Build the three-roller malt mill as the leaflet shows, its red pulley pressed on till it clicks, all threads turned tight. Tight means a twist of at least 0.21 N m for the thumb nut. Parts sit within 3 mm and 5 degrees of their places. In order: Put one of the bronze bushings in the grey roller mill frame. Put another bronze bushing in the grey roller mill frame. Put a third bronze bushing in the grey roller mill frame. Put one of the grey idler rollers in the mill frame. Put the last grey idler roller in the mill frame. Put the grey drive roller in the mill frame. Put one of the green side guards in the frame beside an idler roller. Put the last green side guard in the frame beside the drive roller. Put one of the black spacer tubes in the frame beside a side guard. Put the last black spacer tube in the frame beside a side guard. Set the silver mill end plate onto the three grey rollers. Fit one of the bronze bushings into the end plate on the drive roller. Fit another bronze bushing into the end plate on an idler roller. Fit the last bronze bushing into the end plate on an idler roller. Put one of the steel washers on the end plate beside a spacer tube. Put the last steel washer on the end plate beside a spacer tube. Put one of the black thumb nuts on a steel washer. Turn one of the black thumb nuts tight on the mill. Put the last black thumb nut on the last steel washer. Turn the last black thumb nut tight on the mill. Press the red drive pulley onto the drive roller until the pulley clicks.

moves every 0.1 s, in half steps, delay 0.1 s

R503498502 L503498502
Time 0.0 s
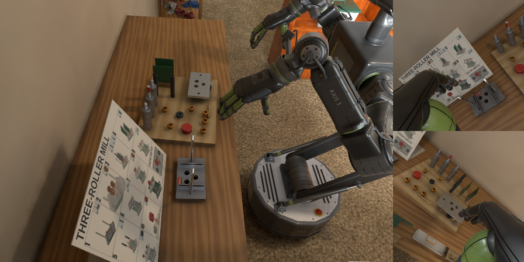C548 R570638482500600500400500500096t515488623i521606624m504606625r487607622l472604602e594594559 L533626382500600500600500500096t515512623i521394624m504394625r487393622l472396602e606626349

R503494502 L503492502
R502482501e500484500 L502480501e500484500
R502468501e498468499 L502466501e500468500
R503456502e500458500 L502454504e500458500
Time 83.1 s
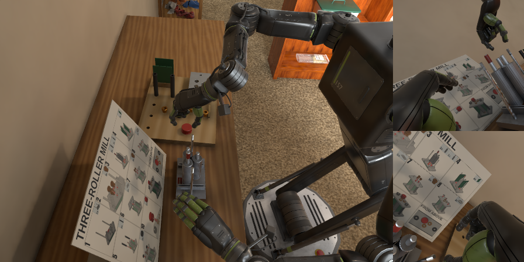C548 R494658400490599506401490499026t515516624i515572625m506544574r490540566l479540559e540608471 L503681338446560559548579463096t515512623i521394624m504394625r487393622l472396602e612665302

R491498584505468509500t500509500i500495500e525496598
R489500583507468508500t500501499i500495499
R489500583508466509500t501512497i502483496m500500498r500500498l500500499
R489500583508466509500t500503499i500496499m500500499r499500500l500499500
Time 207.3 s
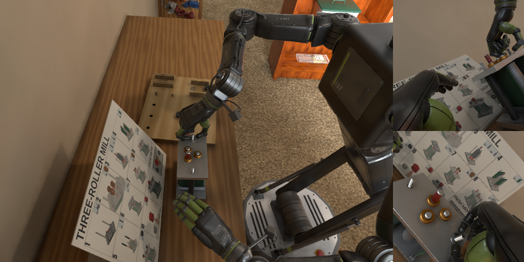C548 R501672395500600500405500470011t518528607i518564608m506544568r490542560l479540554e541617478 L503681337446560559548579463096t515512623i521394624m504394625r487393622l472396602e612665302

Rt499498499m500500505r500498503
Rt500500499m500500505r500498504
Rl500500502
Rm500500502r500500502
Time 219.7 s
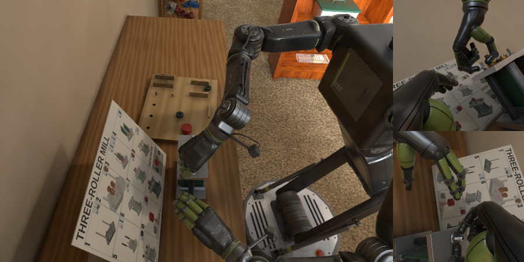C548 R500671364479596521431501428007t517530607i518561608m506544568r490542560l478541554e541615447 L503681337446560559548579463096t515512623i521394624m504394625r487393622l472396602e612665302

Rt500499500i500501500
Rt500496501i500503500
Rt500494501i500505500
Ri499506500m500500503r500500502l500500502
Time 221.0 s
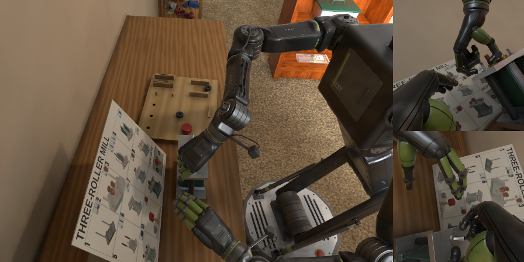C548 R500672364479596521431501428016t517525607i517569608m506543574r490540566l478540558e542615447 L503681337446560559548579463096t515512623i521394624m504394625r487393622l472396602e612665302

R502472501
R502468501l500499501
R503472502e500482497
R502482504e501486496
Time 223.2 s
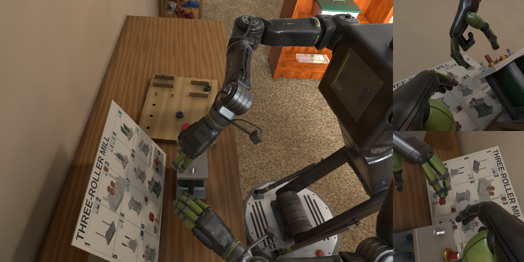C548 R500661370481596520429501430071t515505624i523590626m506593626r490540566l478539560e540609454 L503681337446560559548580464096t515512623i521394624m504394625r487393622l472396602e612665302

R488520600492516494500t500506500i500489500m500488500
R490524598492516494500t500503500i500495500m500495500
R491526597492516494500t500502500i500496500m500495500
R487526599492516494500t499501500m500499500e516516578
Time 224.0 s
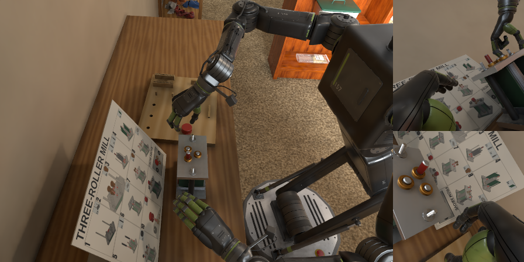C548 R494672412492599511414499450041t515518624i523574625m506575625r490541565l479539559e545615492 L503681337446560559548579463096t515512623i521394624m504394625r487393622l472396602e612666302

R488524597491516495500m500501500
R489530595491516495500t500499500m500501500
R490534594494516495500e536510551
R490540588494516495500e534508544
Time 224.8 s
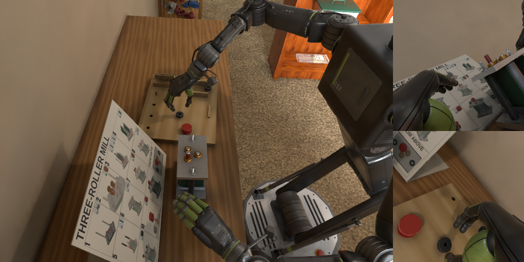C548 R490688449501600501405501469042t515518624i523576625m506575625r490541566l479539560e559622515 L503681338446560559548579463096t515512623i521394624m504394625r487393622l472396602e612666302

R503506500
hold
hold
hold
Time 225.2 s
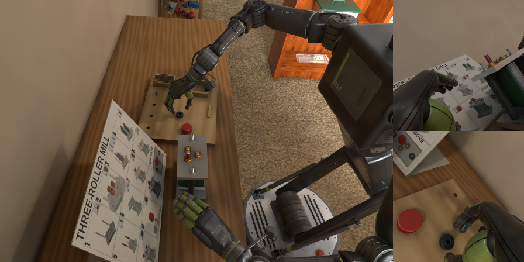C548 R490691450501600502405502470042t515518624i523576625m506575625r490541566l479539560e559623515 L503681338446560559548579463096t515512623i521394624m504394625r487393622l472396602e612666302

hold
R501496498
R500496497
hold
hold
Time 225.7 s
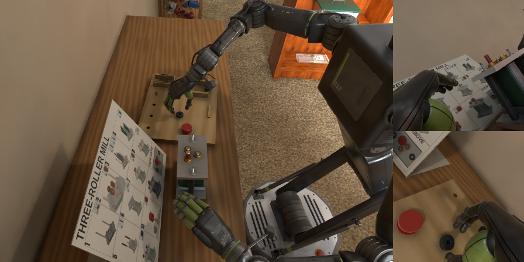C548 R489691449501600502405502470042t515518624i523576625m506575625r490541566l479539560e559623515 L503681338446560559548579463096t515512623i521394624m504394625r487393622l472396602e612666302

R503498500
hold
R503508500
R503524500499500502500
R503530500t500512500i500489500m500488500
R503528500
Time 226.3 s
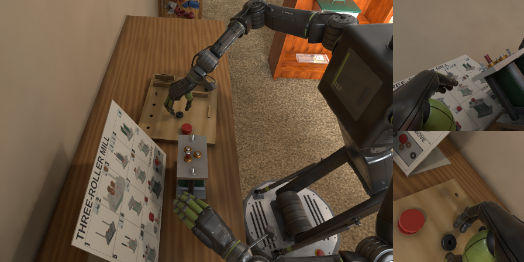C548 R490694449501600501405501469042t515518624i523576625m506575625r490541566l479539560e559624514 L503681338446560559548579463096t515512623i521394624m504394625r487393622l472396602e612666302

R503518500t500502500i500498500m500499500
Rt501510497i500496499m500496498r500500499l500500499
Rt502522493i499491498m500490496r500500497l500500498
Rt503534486i498483495m499483493l501500497
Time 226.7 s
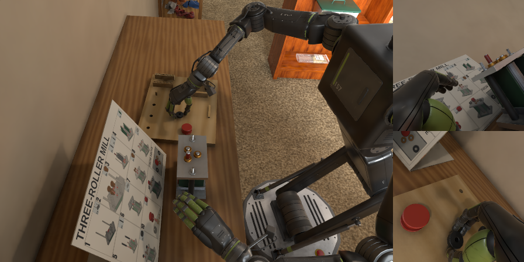C548 R490698449501600501405501470026t515527624i523568625m506568625r490540566l479539560e559627513 L503681338446560559548579463096t515512623i521394624m504394625r487393622l472396602e612666302

Rt503531488r500500497
Rt502522492i498488496m499488495r500500497l501501497
hold
Rt502520493i499489497m500489496r500500497l500500498
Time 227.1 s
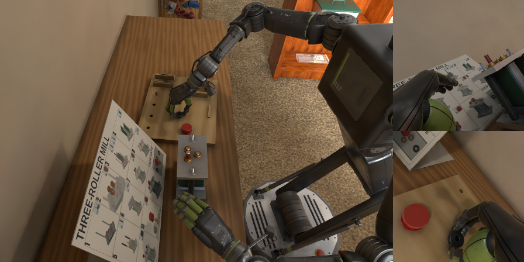C548 R490698449500600501405501470021t515530624i524566625m505566625r490540562l479539556e559627513 L503681338446560559548579463096t515512623i521394624m504394625r487393622l472396602e612666302

Rt501519494i499490497m501490497r500500497l500500498
Rt501518494m501491497l500500498
Rt501517495i498491498r500501497l500501498
R502488497500502500500t501516495i499492498l500501498
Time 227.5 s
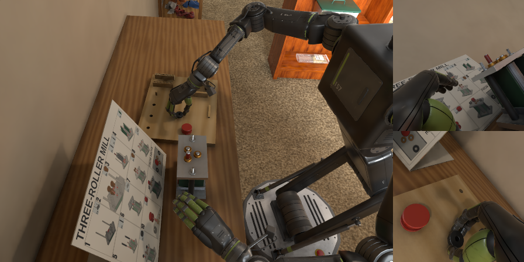C548 R490698449500600501405501470021t515530624i524566625m506566625r490540559l479540553e559627513 L503681338446560559548579463096t515512623i521394624m504394625r487393622l472396602e612666302

R505470491500504500500t501515495m500491497
R506452472499512502500m500492497r499501499l500501499
R513442447500522500500
R516438427500530500500t501517495m499491497r499502499e463486453
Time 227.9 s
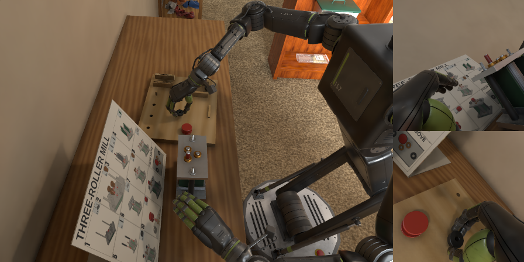C548 R490693446500600501403500474022t515530624i524566625m507566625r490541557l479541551e558625513 L503681338446560559548579463096t515512623i521394624m504394625r487393622l472396602e612666302

R517438419500532500500t501518494i498491497m499490496e457482441
R520438419500532500500t502522493i498489497m499489496e454478429
R518438421500532500500t502524491i498488496m500487495
R518438421500532500500t503527490i498487496
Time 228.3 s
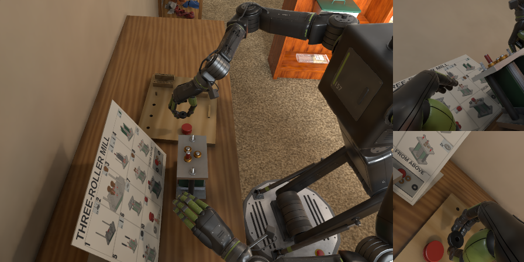C548 R494680430500600500400500498021t515530624i524566625m506566625r490543556l478541551e550621501 L503681337446560559549579463096t515512623i521394624m504394625r487393622l472396602e612665302

R520438422501532498500t503526490
R520440422501534498500
R518440421500534500500t502525491
R518448421500532500500t502524491i498488496e482472392
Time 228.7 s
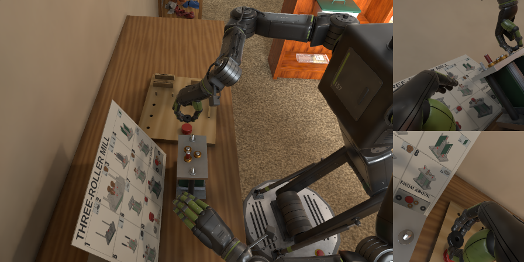C548 R498666412500600500403500523021t515530624i524566625m506566625r490543556l478541551e542617481 L503681337446560559548579463096t515512623i521394624m504394625r487393622l472396602e612665302

R520456422500532500500t502523492m499488495e491468391
R518478438500526500500t502522493i498489497m499489496e499474410
R509508466500516500500t502521493i498490497e500490447
R502526491500506500500e500506480
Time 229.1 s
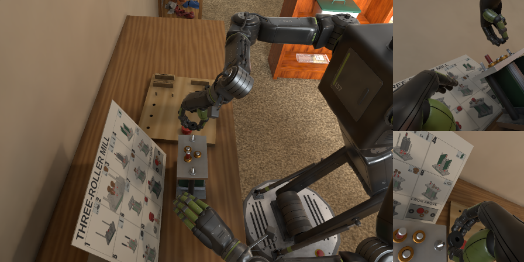C548 R502657395500600500411500545021t515530624i524566625m506566625r490543556l478541551e540611459 L503681337446560559548580463096t515512623i521394624m504394625r487393622l472396602e612665302

R502514501t502517495i499491498m500491497
R502500504t501513496i499493498m500493497
hold
hold
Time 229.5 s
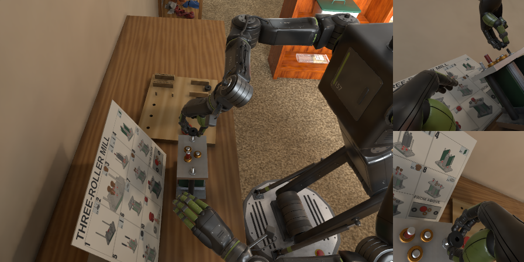C548 R502661394500600501412500547022t516530624i524566625m506566625r490543556l478541551e540612457 L503681338446560559548579463096t515512623i521394624m504394625r487393622l472396602e612665302

Rt501515496
Rt501518494i499491497m500492497
R502498504t501519494m500491497
hold
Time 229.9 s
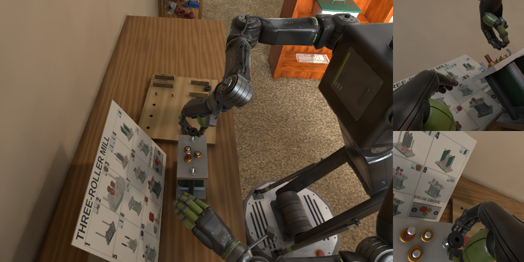C548 R502661394500600501412500547022t515529624i524566625m506566625r490543556l478541551e540612457 L503681337446560559548579463096t515512623i521394624m504394625r487393622l472396602e612665302

R502498504t501520494
Ri498491498
hold
hold
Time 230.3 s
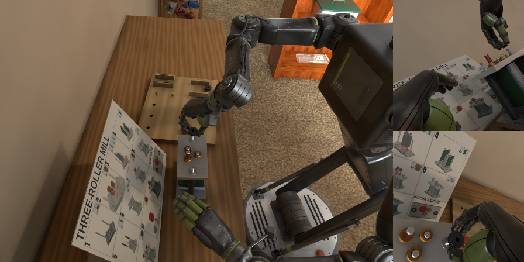C548 R502661394500600501412500547021t515530624i524566625m506566625r490543556l478541551e540612457 L503681337446560559548579463096t515512623i521394624m504394625r487393622l472396602e612665302

R502502504t502518494
R501506506
R501506506t501516495
R502506504
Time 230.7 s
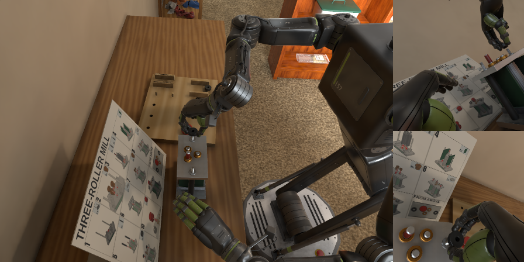C548 R502662394500600501412500547021t515530624i523567625m506566625r490543556l478541551e540612458 L503681337446560559548579463096t515512623i521394624m504394625r487393622l472396602e612665302

R503508502
R502506501i499491498m501492497
R502502501t501516495
R503500502
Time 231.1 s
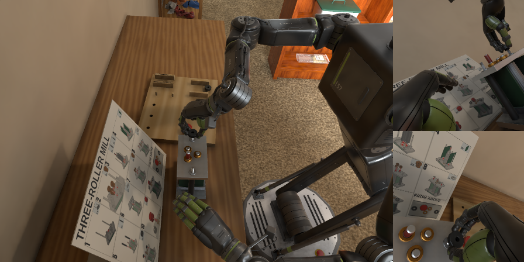C548 R501664394500600500412500547022t515530624i523567625m506566625r490543556l478541551e540613458 L503681337446560559548579463096t515512623i521394624m504394625r487393622l472396602e612665302

Rt501515495i499492497
hold
hold
R502504504t501517495
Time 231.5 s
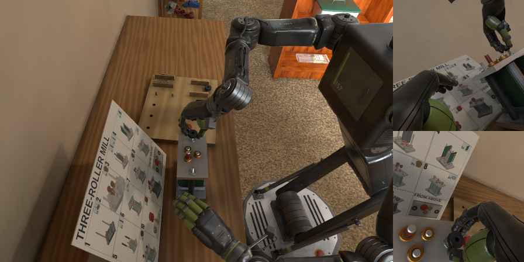C548 R502664394500600501412500547022t515529624i524566625m507566625r490543556l478541551e540613458 L503681337446560559548579463096t515512623i521394624m504394625r487393622l472396602e612665302

R502510504t501519494i498491498m499490497
R502512501t502520493i498490497m499490496
R502508501t501515495i499492498m500492497
Rt500505499i500497499m500498499
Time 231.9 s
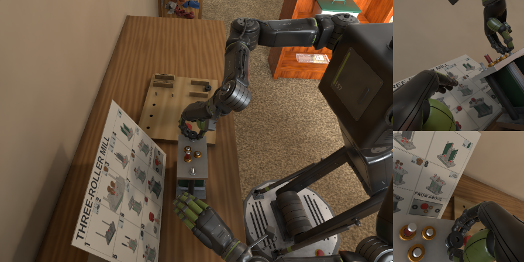C548 R502666394501600501412500547022t515529624i523566625m506566625r490543556l478541551e540615458 L503681337446560559548579463096t515512623i521394624m504394625r487393622l472396602e612665302

Rt500499500i500501500m501501500
Rt500497500i500503500m500504500
Rt500495500i500505500m500505500
Rt500491500i500508500m500508500r500498504l500500503
Rt500493500i500506500m500505500r500499504l500499503
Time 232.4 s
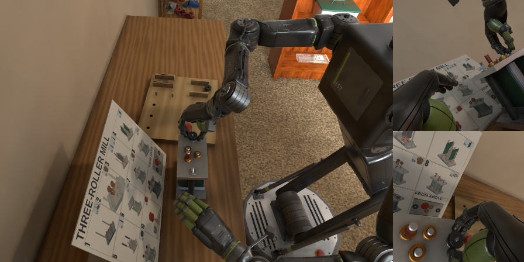C548 R502667394500600501412500547028t515526624i524569625m506570625r490543556l478541551e540615458 L503681337446560559548579463096t515512623i521394624m504394625r487393622l472396602e612665302

Ri500502500r500498507l501498506
hold
Rr500500503l500500503
Rr500500502l500500502
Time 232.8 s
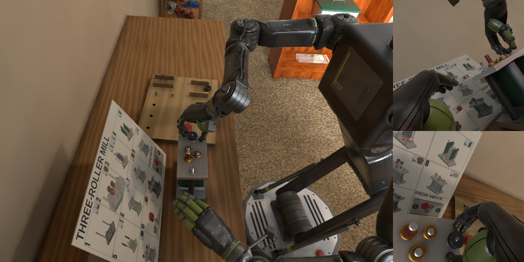C548 R502667394500600501412500547040t515519624i524574625m507575625r490540563l479539557e540615458 L503681337446560559548579463096t515512623i521394624m504394625r487393622l472396602e612665302

Rr500500502
hold
R499498504r500500502l501500501
R490498510
R477498513
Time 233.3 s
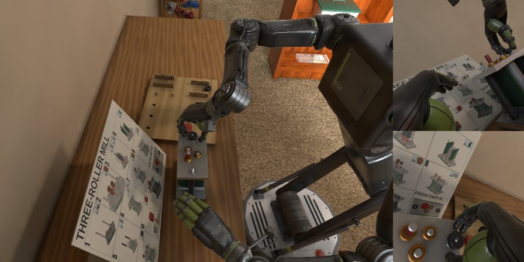C548 R501667395500600501412500547040t515519624i524574625m507575625r490540566l479539559e540615458 L503681337446560559548579463096t515512623i521394624m504394625r487393622l472396602e612665302

R470498500
R473498479
R508500463t502507500
R547500463t502508500e503496470
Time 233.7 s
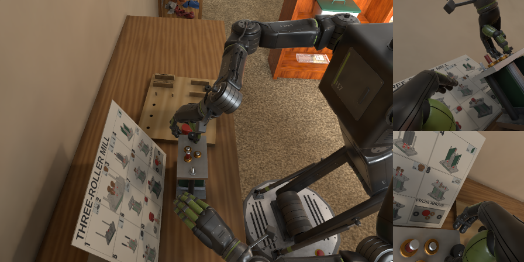C548 R496667392501600501412500547043t514516624i524574625m507575625r490541566l479539559e540615455 L503681337446560559548579463096t515512623i521394624m504394625r487393622l472396602e612665302

R552498495t501502500e499494502
R536496535e496502535
R532498553500502500500t500499500e496506548
R529498550m498492499
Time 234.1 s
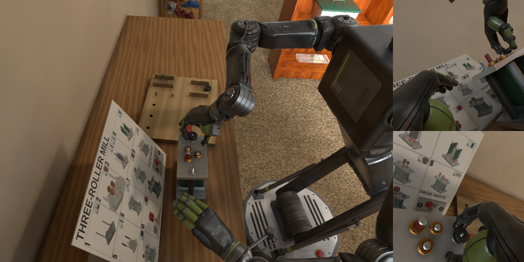C548 R504667393499600500412499547043t516520624i525577625m507580626r490541566l479539559e540615456 L502681337446560559548579463096t515512623i521394624m504394625r487393622l472396602e612666302

R491500544i498494500
R453498532i498494500m500499500
R454498500i500499500
R475500470
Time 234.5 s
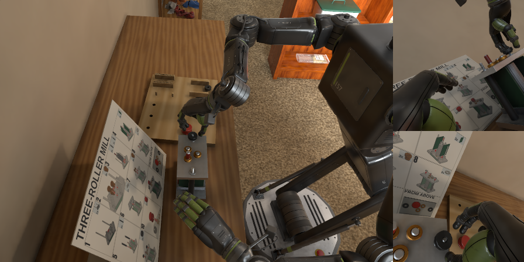C548 R500667401500600501412500548039t515520624i523574625m506574625r490541566l479539559e540615464 L503681337446560559548579463096t515512623i521394624m504394625r487393622l472396602e612665302

R478498460
R477498462
R508498461t508508500
R545500464t504507500e503496470
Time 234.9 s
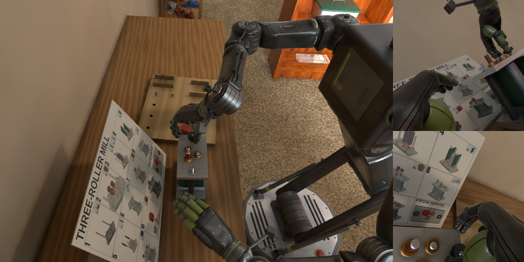C548 R496667392500600501412500548042t514517624i524574625m506574625r490541566l479539559e540615455 L503681337446560559548579464096t515512623i521394624m504394625r487393622l472396602e612665302

R551498496t501502500
R536494535t499499500
R532498553
R529500550m498492498
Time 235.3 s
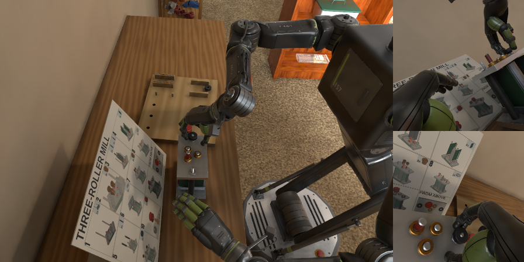C548 R504667393499600500412499547043t516520624i525577625m507579626r490541566l479539559e540615456 L502681337446560559548579463096t515512623i521394624m504394625r487393622l472396602e612666302

R491500544t499500500m499496499
R453498532i498494500m500499500
R453498502i499499500m500501500
R475500470
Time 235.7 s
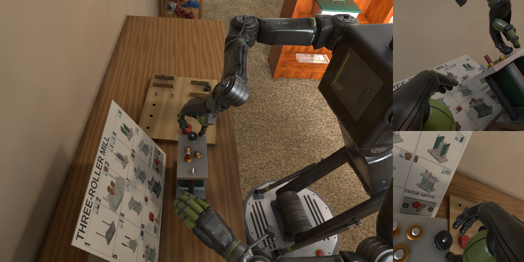C548 R500667401500600501412500548039t515519624i523574625m506573625r490541566l479539559e540615464 L503681337446560559548579463096t515512623i521394624m504394625r487393622l472396602e612666302

R481498460m500501500
R477496462t508503500
R506498459t509507500e505498461
R545500464t506508500e503494470
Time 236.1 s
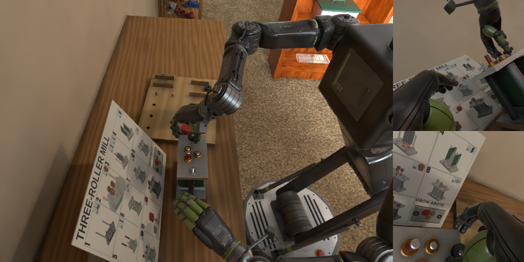C548 R496667392500600501412500548042t514517624i523574625m506574625r490541566l479539559e540615455 L503681337446560559548579464096t515512623i521394624m504394625r487393622l472396602e612666302

R551498496t500502500e500502503
R536496535t498500500e496504538
R532498553
R528500552t499499500m499492499
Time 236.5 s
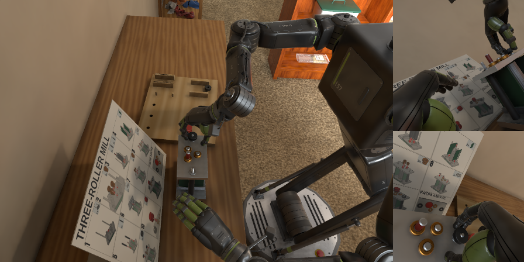C548 R504667393499600500412499547043t516520624i524577625m507579626r490541566l479539559e540615456 L502682337446560559549579464096t515512623i521394624m504394625r487393622l472396602e612665302

R491498544i499494500
R453498532i500494500m500499500
R454498500i500499500m500501500
R475500470
